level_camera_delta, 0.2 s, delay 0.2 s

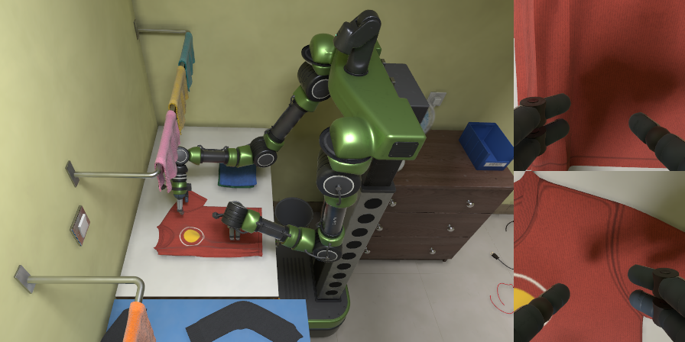R -256 1226 918, 0 100 -4, -2 4 100, 48, tips 0 -33 145, 12 32 146, -12 32 146. L -30 1221 805, 0 100 8, -2 -8 100, 48, tips 0 33 145, 12 -32 147, -12 -32 147. Base. Camera 2075, 3 73 68, 100 -5 0

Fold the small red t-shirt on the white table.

R454511482502500501501t500500500i500500500m500500500 L562514558494500500501t500500500i500500500m500500500
